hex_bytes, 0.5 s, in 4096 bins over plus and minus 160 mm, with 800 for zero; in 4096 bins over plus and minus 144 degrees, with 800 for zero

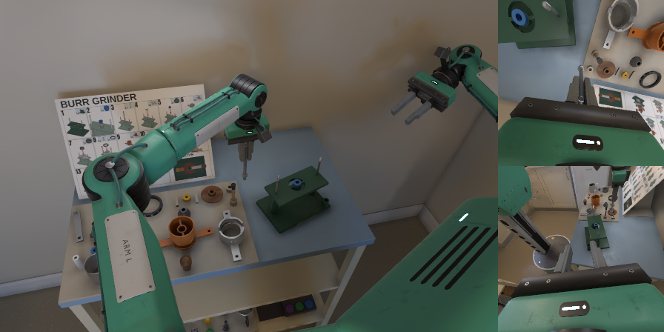R 416 538 729, -75 48 -46, -52 -1 85, 36. L 8 669 698, -1 100 1, -95 -1 -30, 9. Base. Camera 841, 2 71 70, 100 -3 0

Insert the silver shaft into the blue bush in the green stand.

7FD7FE7FD800800800ACBB3032D52E7FF7FB771FEE800800800
